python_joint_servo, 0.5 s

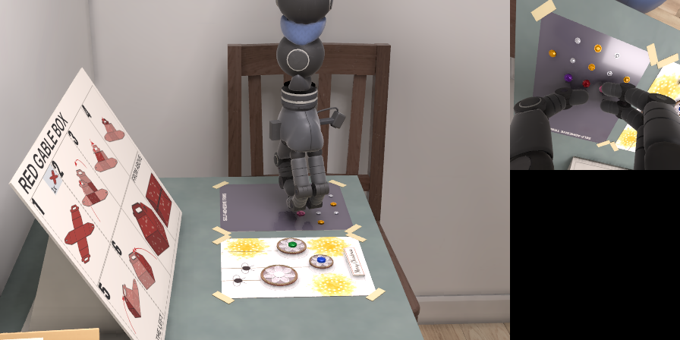R joints -19 113 -10 124 -53 3 62, 479 -594 821, 0 1 -100, 42 91 1, 18, tips 0 -21 159, 15 19 161, -15 20 160. Torso joints 639. Base. Camera 1353 211 1426, -63 -65 -42, -72 69 1
arm.servo_j([-0.328, 1.975, -0.176, 2.169, -0.928, 0.045, 1.078])
arm.gripper.move(0.018)
arm.move_thumb(0.000, -0.021, 0.159)
arm.move_index(0.015, 0.019, 0.161)
arm.move_middle(-0.015, 0.020, 0.160)
torso.move(0.639)
base.move(0.000, 0.000, 0.000)

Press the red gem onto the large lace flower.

arm.servo_j([-0.303, 1.972, -0.234, 2.168, -0.911, 0.025, 1.061])
arm.move_middle(-0.015, 0.019, 0.160)
base.move(0.000, 0.000, -0.001)
